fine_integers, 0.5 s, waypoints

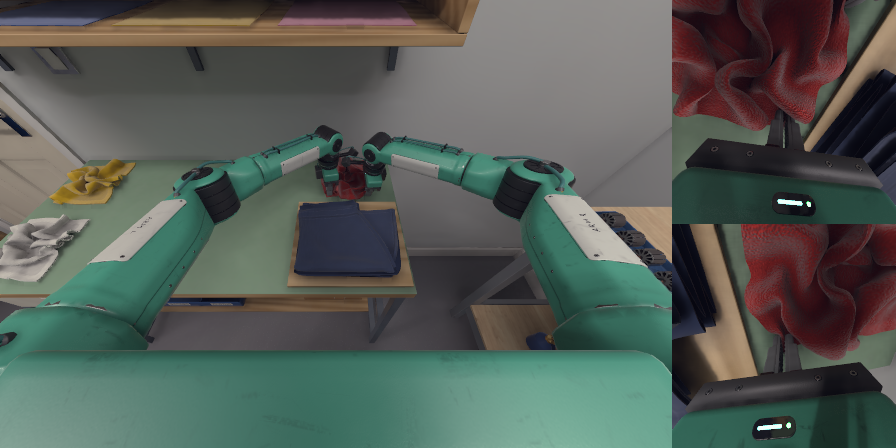R 738 -121 834, 16 1 -99, 99 7 16, 5. L 739 25 836, 0 0 -100, -98 -21 0, 4. Base. Head 0 52. Camera 129 -1 1421, 61 0 -79, 0 -100 0
73786,-12072,83426,20672,22134,1733,476,73907,2504,83563,24457,-19704,-87,397,0,0,0,2,9076

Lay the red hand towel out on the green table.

74088,-12163,84789,20493,21838,2237,589,74154,2832,84736,24649,-20258,584,0,3,-15,0,10,9073
